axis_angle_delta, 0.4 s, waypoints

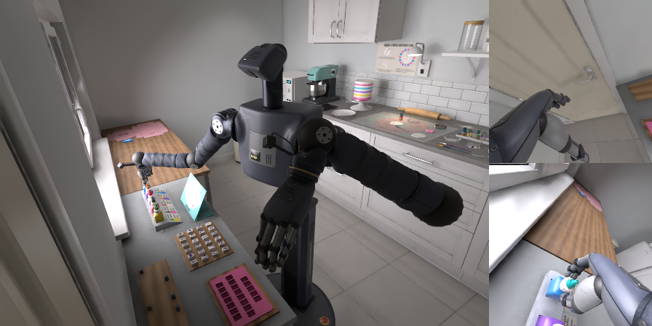R 211 -827 103, 0 1 -100, -49 -87 0, 32, tips 14 23 125, 24 68 126, 6 71 126, -10 43 56, -22 42 51. L 467 324 474, 0 0 -100, -100 0 0, 96, tips 15 12 123, 21 -106 124, 4 -106 125, -13 -107 122, -28 -104 102. Base. Camera 809 578 860, -64 -63 -44, -67 74 -7

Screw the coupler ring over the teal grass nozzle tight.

right position: -0.2 0.0 0.1; rotation: 0.00 -0.01 1.00 46.6; gripper: 3.6; thumb: 0.0 -0.1 0.0; index: -0.1 0.4 0.0; middle: 0.0 0.0 0.0; ring: 0.0 -0.4 0.7; little: 0.0 -0.2 0.5
left position: -0.1 0.0 0.0; rotation: -0.20 -0.98 0.05 0.1
base: 0.0 0.0 0.0
